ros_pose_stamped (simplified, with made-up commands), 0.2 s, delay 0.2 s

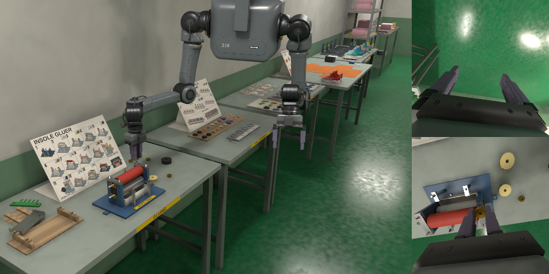R 409 -391 171, -1 0 -100, -97 26 1, 24. L 417 279 328, 34 8 -94, 2 100 9, 94. Base. Camera 1787 349 908, -89 -26 -38, -29 96 2
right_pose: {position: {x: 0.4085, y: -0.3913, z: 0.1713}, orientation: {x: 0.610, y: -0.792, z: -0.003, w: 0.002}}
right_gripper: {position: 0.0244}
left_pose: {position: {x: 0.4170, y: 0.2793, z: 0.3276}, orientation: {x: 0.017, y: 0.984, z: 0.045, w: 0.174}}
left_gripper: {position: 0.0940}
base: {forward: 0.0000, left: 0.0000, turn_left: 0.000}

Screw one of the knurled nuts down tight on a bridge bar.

right_pose: {position: {x: 0.4089, y: -0.3911, z: 0.1626}, orientation: {x: 0.610, y: -0.792, z: 0.004, w: 0.001}}
right_gripper: {position: 0.0095}
left_pose: {position: {x: 0.4170, y: 0.2792, z: 0.3276}, orientation: {x: 0.017, y: 0.984, z: 0.045, w: 0.174}}
base: {forward: 0.0001, left: -0.0001, turn_left: 0.000}
